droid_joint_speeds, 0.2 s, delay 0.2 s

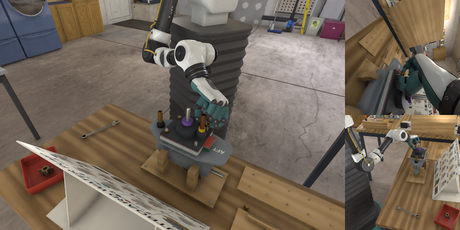R joints -3 22 116 10 -59 -22, 471 -351 206, 32 -40 -86, 90 42 14, 3, tips 17 32 106, 19 56 108, 7 45 62, -10 43 56, -22 42 51. Torso joints 450. Base. Camera 781 -631 562, -70 38 -61, 47 88 1

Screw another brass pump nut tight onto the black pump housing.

[-0.01, 0.00, -0.01, 0.00, 0.02, 0.00, 1.00, 0.000, 0.000, 0.000, 0.000, 0.000, 0.000, 0.000, 0.000, 0.000, 0.000, 0.000, 0.000, 0.000, 0.000, 0.000, 0.000, 0.000, 0.000, 0.00]
